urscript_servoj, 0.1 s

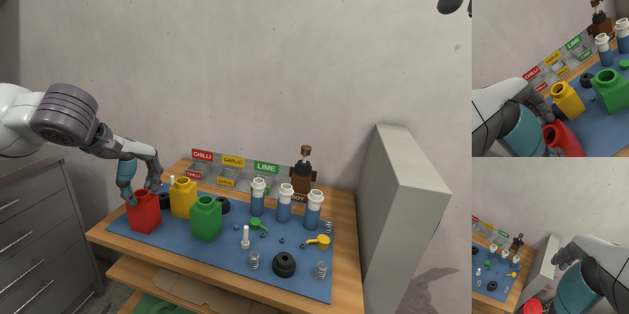R joints 131 70 -52 122 -88 108 -130, 521 -330 509, 0 0 -100, 100 0 0, 119, tips 21 -14 152, 30 130 154, 6 130 155. L joints 94 56 -70 133 45 -90 75, 616 163 115, 1 1 -100, -100 -5 -1, 46, tips 21 -24 153, 30 -91 155, 6 -92 154. Torso joints 451. Camera 255 -270 472, 80 40 -44, 46 -89 2
servoj([2.2810, 1.2170, -0.9159, 2.1276, -1.5318, 1.8814, -2.2668]) # right
rq_move(0) # right
set_thumb([0.021, -0.014, 0.152]) # right
set_index([0.030, 0.130, 0.154]) # right
set_middle([0.006, 0.130, 0.155]) # right
servoj([1.6408, 0.9748, -1.2299, 2.3261, 0.7902, -1.5709, 1.3012]) # left
rq_move(155) # left
set_thumb([0.021, -0.024, 0.153]) # left
set_index([0.030, -0.091, 0.155]) # left
set_middle([0.006, -0.092, 0.154]) # left
set_torso([0.451])

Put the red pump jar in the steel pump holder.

rq_move(171) # left
set_thumb([0.021, -0.028, 0.153]) # left
set_index([0.030, -0.086, 0.155]) # left
set_middle([0.006, -0.088, 0.154]) # left
